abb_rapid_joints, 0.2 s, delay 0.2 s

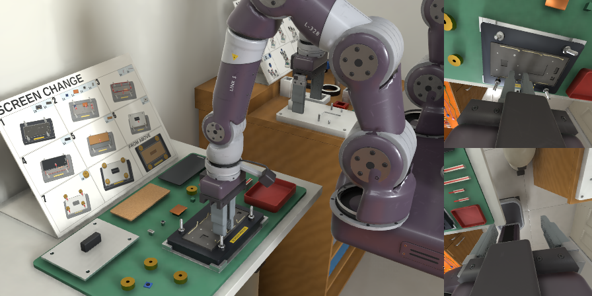R joints 0 0 19 121 0 40 0, 345 -187 177, 0 0 -100, 0 -100 0, 94. L joints 6 14 31 121 -1 13 -5, 333 219 52, 0 0 -100, 1 -100 0, 16. Torso joints 686. Base. Camera -127 947 682, 47 -75 -47, -84 -54 1
T_ROB_R: MoveAbsJ [-0.3,0.2,19.0,121.2,-0.1,39.6,0.4], vmax, fine, tool0;
T_ROB_R: g_MoveTo 94.0;
T_ROB_L: MoveAbsJ [6.1,14.1,31.2,121.1,-0.6,13.4,-5.1], vmax, fine, tool0;
T_ROB_L: g_MoveTo 16.3;
Set_torso [686.4];
Set_base [0.0,0.0,0.0];

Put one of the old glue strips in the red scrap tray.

T_ROB_L: MoveAbsJ [6.1,14.1,31.2,121.1,-0.6,13.6,-5.1], vmax, fine, tool0;
T_ROB_L: g_MoveTo 11.8;
Set_base [0.0,0.1,0.0];
